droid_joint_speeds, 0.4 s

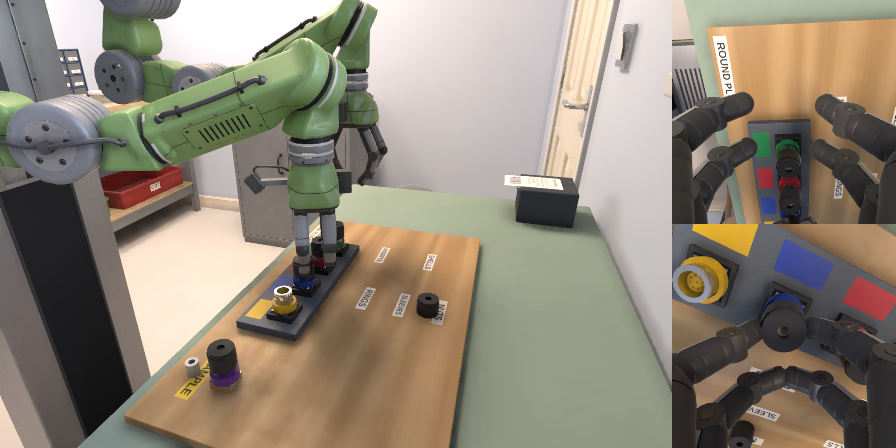R joints -25 -2 68 42 127 138 36, 502 -1 76, 0 0 -100, -44 90 0, 24, tips 18 -20 146, 18 20 146, -18 6 141, -18 -5 141. L joints 2 -20 89 47 70 -160 -116, 483 216 142, 0 0 -100, 100 -7 0, 41, tips 19 28 146, 18 -29 147, -18 -28 147, -18 28 147. Torso joints 736. Base. Camera 729 -500 374, -33 85 -40, 94 35 -2

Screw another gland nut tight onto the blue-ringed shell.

[0.07, -0.01, -0.17, 0.30, -0.17, 0.23, 1.89, 0.93, 0.000, 0.000, 0.000, 0.000, 0.000, 0.000, 0.000, 0.000, 0.000, 0.000, 0.000, 0.000, 0.00, 0.00, 0.04, -0.04, 0.02, -0.02, 0.02, 0.67, 0.000, 0.000, 0.000, 0.000, 0.000, 0.000, 0.000, 0.000, 0.000, 0.000, 0.000, 0.000, -0.009, 0.000, 0.000, 0.000]
